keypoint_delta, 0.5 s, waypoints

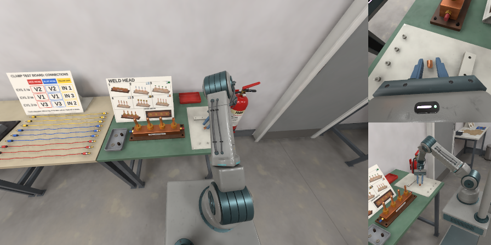R 151 647 523, -61 70 -37, -52 0 86, 30. Base. Head -2 50. Camera 678, 0 76 65, 100 0 0

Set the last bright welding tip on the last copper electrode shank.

R500514500500500499500500499 B500500500 E501500
